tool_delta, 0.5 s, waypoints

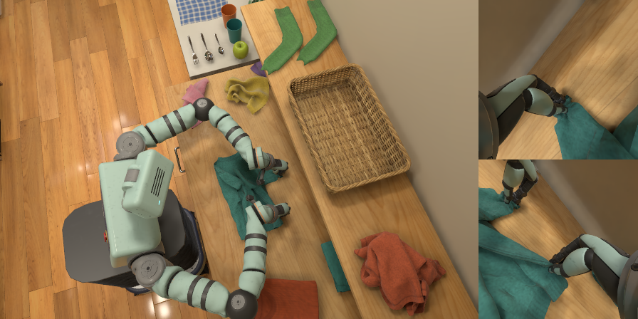R 109 1289 305, 0 100 0, 94 0 35, 0, tips 11 33 105, 19 42 105, 1 41 105. L 116 1316 477, 0 100 -1, -98 0 -22, 0, tips 11 -33 105, 19 -42 106, 5 -44 105. Base. Camera 2130, -3 93 38, 100 4 0

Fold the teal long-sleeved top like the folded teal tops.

R497519508t504522491i497486494m502493496 L500500503500500500500t504476490i497515493m499507496
